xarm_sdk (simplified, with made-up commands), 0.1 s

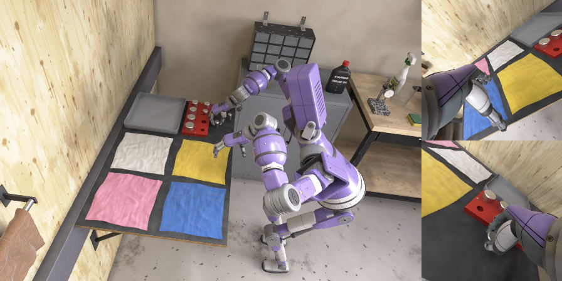R 523 -244 933, 0 0 -100, 100 1 0, 18, tips 15 28 124, 24 61 126, 6 62 125, -10 42 56. L 455 140 1096, 0 0 -100, -100 0 0, 96, tips 15 12 123, 21 -106 124, 4 -106 125, -13 -107 122. Base. Camera 543 1015 1980, 0 -73 -69, -99 -9 9
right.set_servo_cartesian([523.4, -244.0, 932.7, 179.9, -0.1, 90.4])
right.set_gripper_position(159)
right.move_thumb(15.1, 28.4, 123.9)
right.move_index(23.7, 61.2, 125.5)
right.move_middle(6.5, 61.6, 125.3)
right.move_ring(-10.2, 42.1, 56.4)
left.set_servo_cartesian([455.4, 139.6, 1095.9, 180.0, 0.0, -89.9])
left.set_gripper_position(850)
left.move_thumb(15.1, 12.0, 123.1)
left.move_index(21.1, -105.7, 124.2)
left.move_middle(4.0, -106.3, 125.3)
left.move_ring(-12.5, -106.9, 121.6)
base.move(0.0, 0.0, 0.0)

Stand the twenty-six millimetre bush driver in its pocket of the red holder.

right.set_servo_cartesian([523.4, -244.0, 936.7, 179.9, -0.1, 90.4])
right.set_gripper_position(24)
right.move_thumb(17.1, 52.4, 115.9)
right.move_index(21.6, 48.4, 120.6)
right.move_middle(5.5, 49.6, 119.3)
right.move_ring(-10.2, 42.2, 56.0)
base.move(0.0, -0.1, 0.0)
